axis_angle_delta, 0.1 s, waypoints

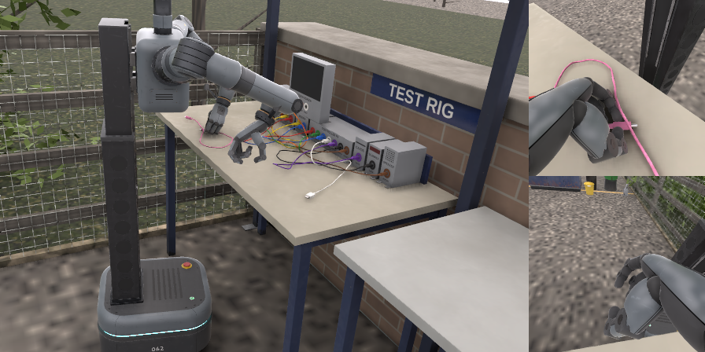R 280 -436 990, 4 -47 -88, -97 19 -15, 18, tips 17 23 108, 26 71 109, 6 44 75, -13 40 67. L 240 267 843, -39 25 -88, 10 97 23, 3, tips 17 -28 108, 24 -52 109, 6 -44 75, -13 -40 67. Base. Camera -25 -1766 1568, 24 88 -41, 97 -23 7

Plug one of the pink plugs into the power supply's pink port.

right position: 0.1 -0.1 0.0; gripper: 1.8; thumb: 0.0 0.0 0.0; index: 0.0 0.0 0.0; middle: 0.0 0.0 0.0; ring: 0.0 0.0 0.0
left position: 2.0 -1.0 0.8; rotation: -0.34 0.36 -0.87 0.5; gripper: 0.1; thumb: 0.1 -0.7 -0.3; index: 0.0 0.5 -0.2; middle: 0.0 0.0 -0.4; ring: 0.0 0.0 -0.4
base: 0.0 0.0 0.0
